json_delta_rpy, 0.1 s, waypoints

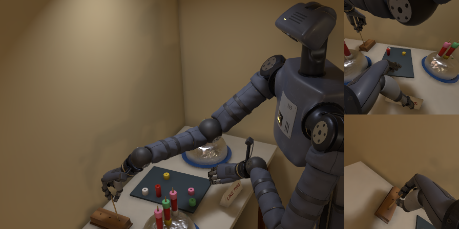R 724 -101 956, 15 4 -99, 88 -46 12, 8, tips 14 31 124, 16 56 125, 4 52 123, -10 40 66, -21 39 60. L 271 -197 926, -15 -65 -75, -98 22 0, 96, tips 15 12 123, 21 -106 124, 4 -106 125, -13 -107 122, -28 -104 102. Camera 559 1065 1907, -6 -88 -48, -99 11 -7

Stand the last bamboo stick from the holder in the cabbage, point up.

{"right": {"position": {"x": -3.0, "y": 1.1, "z": -11.1}, "rotation": {"roll": 0.3, "pitch": -0.2, "yaw": 0.1}, "thumb": {"thumb_x": -0.3, "thumb_y": -0.1, "thumb_z": 0.0}, "index": {"index_x": -0.3, "index_y": 0.3, "index_z": -0.5}, "middle": {"middle_x": -0.2, "middle_y": 0.5, "middle_z": 0.1}, "ring": {"ring_x": 0.6, "ring_y": 0.0, "ring_z": -0.2}, "little": {"little_x": 0.0, "little_y": 0.0, "little_z": 0.7}}, "left": {"position": {"x": 0.0, "y": -0.3, "z": -0.1}}}
